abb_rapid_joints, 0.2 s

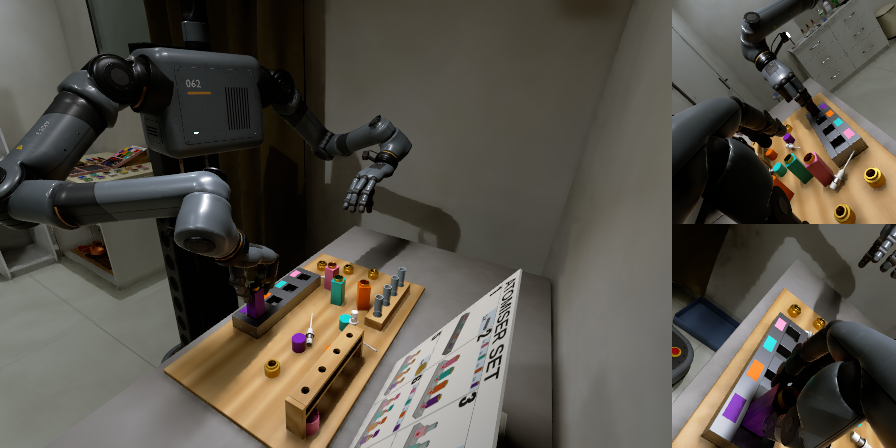R joints 18 51 -28 112 88 -78 -60, 452 -163 97, -2 2 -100, -16 99 3, 21, tips 17 28 123, 25 65 125, 6 66 124, -13 42 56. L joints 0 47 0 120 99 -77 -56, 447 193 181, 5 -34 -94, -12 93 -35, 96, tips 17 13 122, 29 -106 123, 6 -107 125, -18 -107 121. Torso joints 704. Camera 925 -482 493, -58 70 -40, 76 65 4
T_ROB_R: MoveAbsJ [18.0,51.1,-28.3,112.0,87.6,-78.3,-60.0], vmax, fine, tool0;
T_ROB_R: g_MoveTo 21.0;
T_ROB_R: Set_thumb [16.7,27.9,123.1];
T_ROB_R: Set_index [25.2,65.3,124.8];
T_ROB_R: Set_middle [5.6,65.6,124.2];
T_ROB_R: Set_ring [-13.5,42.2,56.4];
T_ROB_L: MoveAbsJ [0.2,46.6,-0.1,120.3,98.5,-77.4,-56.1], vmax, fine, tool0;
T_ROB_L: g_MoveTo 96.0;
T_ROB_L: Set_thumb [16.9,12.7,122.0];
T_ROB_L: Set_index [29.1,-106.0,123.5];
T_ROB_L: Set_middle [5.6,-107.0,124.6];
T_ROB_L: Set_ring [-18.0,-107.0,121.0];
Set_torso [704.5];

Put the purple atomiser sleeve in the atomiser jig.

T_ROB_R: MoveAbsJ [17.8,50.6,-28.9,111.2,87.0,-77.8,-60.7], vmax, fine, tool0;
T_ROB_R: g_MoveTo 6.4;
T_ROB_R: Set_thumb [20.0,54.7,112.9];
T_ROB_R: Set_index [24.2,50.6,120.3];
T_ROB_R: Set_middle [5.6,52.6,119.1];
T_ROB_R: Set_ring [-13.4,42.2,56.3];
T_ROB_L: Set_thumb [16.8,12.6,122.0];
T_ROB_L: Set_middle [5.6,-106.9,124.6];
